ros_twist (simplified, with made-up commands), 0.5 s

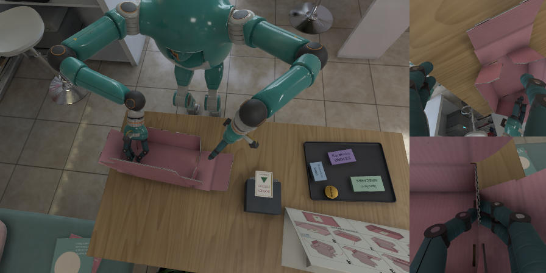R 641 -105 46, 69 -3 -72, 0 -100 4, 0, tips 0 -7 146, 12 8 148, -12 8 146. L 560 226 142, 4 -30 -95, 87 -46 18, 125, tips 0 71 146, 12 -71 147, -12 -70 147. Base. Camera 832 247 891, -35 -11 -93, -17 98 -5

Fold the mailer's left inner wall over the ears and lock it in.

right_twist: {linear: {x: 0.000, y: 0.000, z: 0.000}, angular: {x: 0.00, y: 0.00, z: 0.00}}
right_gripper: {position: 0.000}
right_thumb: {thumb_x: 0.000, thumb_y: 0.000, thumb_z: 0.000}
right_index: {index_x: 0.000, index_y: 0.000, index_z: 0.000}
right_middle: {middle_x: 0.000, middle_y: 0.000, middle_z: 0.000}
left_twist: {linear: {x: -0.022, y: 0.085, z: -0.057}, angular: {x: -0.27, y: 0.25, z: 0.58}}
left_gripper: {position: 0.125}
left_thumb: {thumb_x: 0.000, thumb_y: 0.000, thumb_z: 0.000}
left_index: {index_x: 0.000, index_y: 0.000, index_z: 0.000}
left_middle: {middle_x: 0.000, middle_y: 0.000, middle_z: 0.000}
cmd_vel: {linear: {x: 0.000, y: 0.000}, angular: {z: 0.000}}
